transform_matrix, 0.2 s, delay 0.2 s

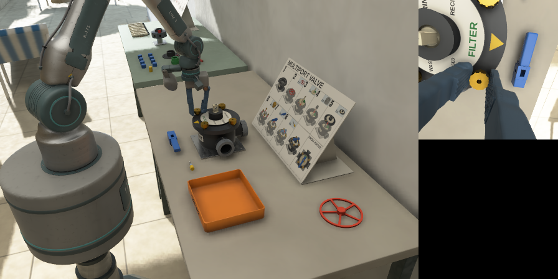R 428 263 127, 0 0 -100, -100 6 0, 25. Base. Camera 311 -936 749, 12 84 -53, 98 -17 -5
matrix: -0.060 -0.998 -0.002 0.428 -0.998 0.060 -0.001 0.263 0.001 0.002 -1.000 0.127; gripper: 0.025
base: 0.000 0.000 0.000

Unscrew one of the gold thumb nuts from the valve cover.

matrix: 0.790 -0.613 -0.003 0.433 -0.613 -0.790 -0.003 0.255 -0.001 0.004 -1.000 0.129; gripper: 0.000
